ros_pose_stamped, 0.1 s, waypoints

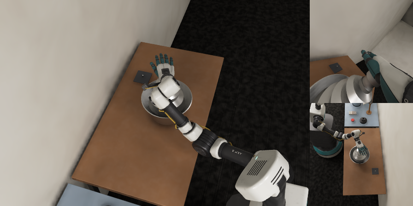R 664 -494 269, 21 -37 -90, 45 -78 43, 29, tips 55 104 74, 27 144 97, 4 153 102, -18 145 97, -40 123 85. Base. Camera 249 438 1397, 27 -55 -79, -92 -39 -4
pose: {position: {x: 0.6640, y: -0.4937, z: 0.2694}, orientation: {x: 0.943, y: 0.252, z: 0.057, w: 0.212}}
gripper: {position: 0.0295}
thumb: {thumb_x: 0.0553, thumb_y: 0.1039, thumb_z: 0.0744}
index: {index_x: 0.0268, index_y: 0.1437, index_z: 0.0969}
middle: {middle_x: 0.0041, middle_y: 0.1532, middle_z: 0.1024}
ring: {ring_x: -0.0175, ring_y: 0.1449, ring_z: 0.0973}
little: {little_x: -0.0399, little_y: 0.1228, little_z: 0.0852}
base: {forward: 0.0000, left: 0.0000, turn_left: 0.000}

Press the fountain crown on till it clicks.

pose: {position: {x: 0.6647, y: -0.4939, z: 0.2696}, orientation: {x: 0.944, y: 0.250, z: 0.057, w: 0.209}}
gripper: {position: 0.0300}
thumb: {thumb_x: 0.0558, thumb_y: 0.1037, thumb_z: 0.0745}
index: {index_x: 0.0262, index_y: 0.1427, index_z: 0.0978}
middle: {middle_x: 0.0044, middle_y: 0.1521, middle_z: 0.1033}
ring: {ring_x: -0.0175, ring_y: 0.1451, ring_z: 0.0972}
little: {little_x: -0.0394, little_y: 0.1230, little_z: 0.0847}
base: {forward: -0.0001, left: -0.0004, turn_left: 0.000}
